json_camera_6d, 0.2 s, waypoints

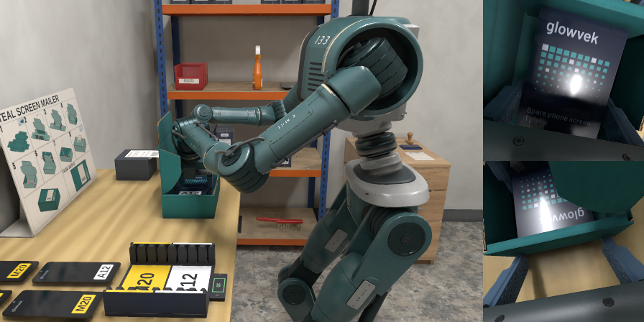R -135 51 1294, -1 96 -27, -100 0 2, 90. L -138 88 1195, 2 82 57, 100 0 -3, 84. Base. Camera 1252, 0 -95 -30
{"right": {"position": [-0.135, 0.051, 1.294], "rotation": [-0.020, -0.275, -0.961, -1.000, -0.003, 0.021], "gripper": 0.090}, "left": {"position": [-0.138, 0.088, 1.195], "rotation": [0.018, -0.568, 0.823, 1.000, -0.004, -0.025], "gripper": 0.084}, "base": [0.000, 0.000, 0.000]}

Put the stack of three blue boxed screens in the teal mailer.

{"right": {"position": [-0.135, 0.049, 1.299], "rotation": [-0.018, -0.280, -0.960, -1.000, -0.003, 0.019], "gripper": 0.090}, "left": {"position": [-0.138, 0.092, 1.184], "rotation": [0.020, -0.574, 0.819, 1.000, -0.001, -0.024], "gripper": 0.074}, "base": [0.000, 0.000, 0.000]}
